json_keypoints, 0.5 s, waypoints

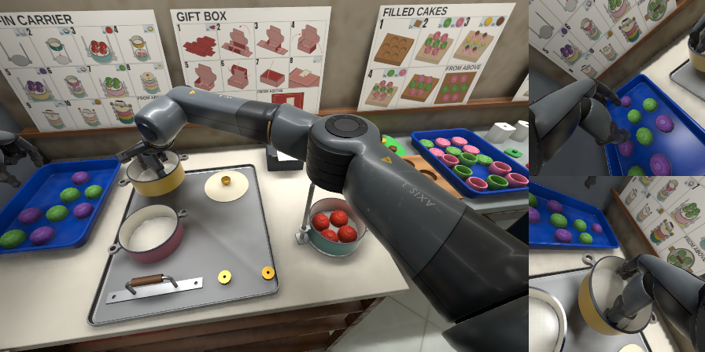R 617 226 93, 0 0 -100, 76 65 0, 89, tips 18 -4 125, 29 102 125, 6 102 126, -13 40 67. L 587 501 158, 0 0 -100, -100 1 0, 31, tips 17 -14 124, 26 -79 125, 6 -44 75, -13 -40 67. Base. Head -7 43. Camera 132 -10 512, 72 -9 -69, -12 -99 0
{"right": {"points": [616.6, 225.4, 213.0, 575.2, 190.2, 92.7, 658.7, 261.1, 93.2], "thumb": [17.9, -3.9, 124.5], "index": [28.7, 102.1, 124.8], "middle": [5.6, 102.1, 126.1], "ring": [-13.1, 40.5, 66.9]}, "left": {"points": [586.7, 500.7, 277.6, 561.6, 501.3, 157.5, 613.0, 501.0, 157.7], "thumb": [16.9, -13.5, 124.0], "index": [26.5, -79.3, 125.4], "middle": [5.6, -43.5, 74.6], "ring": [-13.1, -40.3, 66.6]}, "base": [0.0, 0.0, 0.000], "head": [-0.122, 0.759]}

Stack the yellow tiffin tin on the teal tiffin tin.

{"right": {"points": [617.0, 224.7, 257.4, 573.2, 187.7, 137.1, 661.7, 262.7, 137.7], "thumb": [20.3, -43.2, 104.5], "index": [29.4, 106.2, 123.0], "middle": [5.6, 137.1, 110.4], "ring": [-13.2, 40.4, 66.5]}, "left": {"points": [586.6, 500.7, 277.6, 561.4, 501.4, 157.5, 613.0, 501.1, 157.7], "thumb": [17.0, -13.3, 124.0], "index": [26.1, -78.6, 125.4], "middle": [5.6, -43.7, 73.2], "ring": [-13.1, -40.3, 66.5]}}
